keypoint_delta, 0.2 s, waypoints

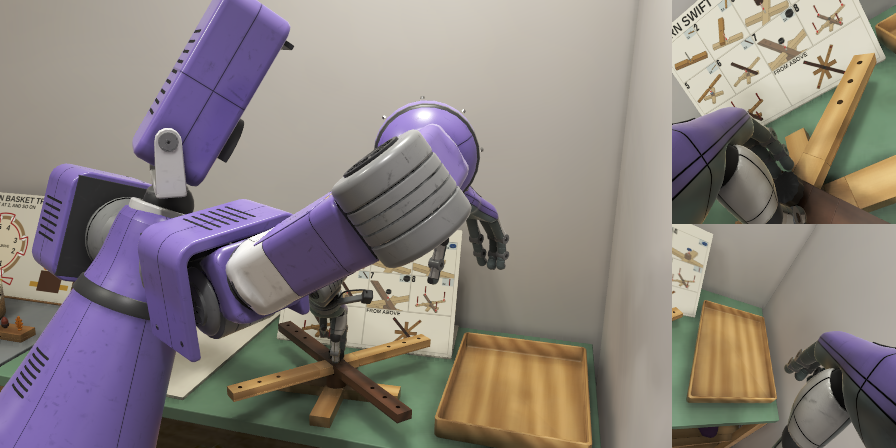R 182 319 935, 0 100 0, 76 0 65, 96, tips 15 -12 123, 21 106 124, 4 106 125, -13 107 122. L 1 603 1249, 1 100 0, -9 0 -100, 38, tips 15 -20 124, 24 -73 125, 6 -73 126, -10 -40 66. Base. Camera 699, 0 26 97, 100 0 0

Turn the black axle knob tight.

R500500500 L501499502497499505496500490t500496500i500505500m500505500r500500499 B500500500
